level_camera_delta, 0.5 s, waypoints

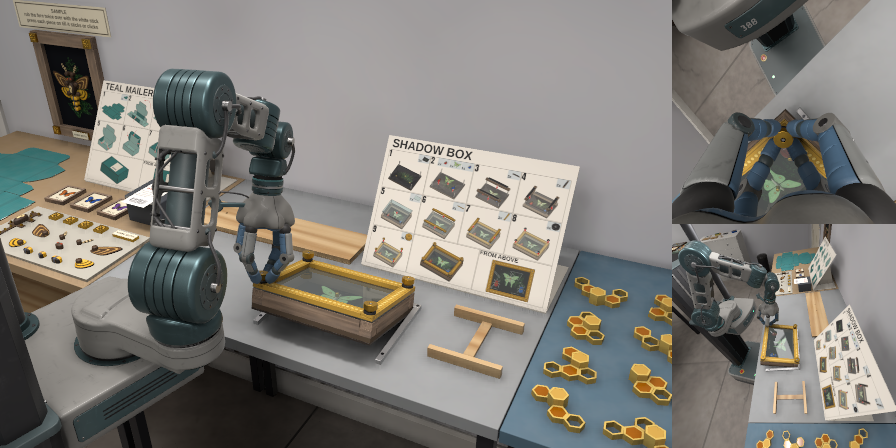R -173 724 1125, -12 95 -28, 46 31 83, 17, tips 0 -19 157, 18 0 157, 0 18 157, -18 0 157. Base. Camera 846, -2 48 88, 100 4 0

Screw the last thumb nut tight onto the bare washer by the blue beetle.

R510475517485500507485t500526485i464499474m500465475r537499473 B500500500
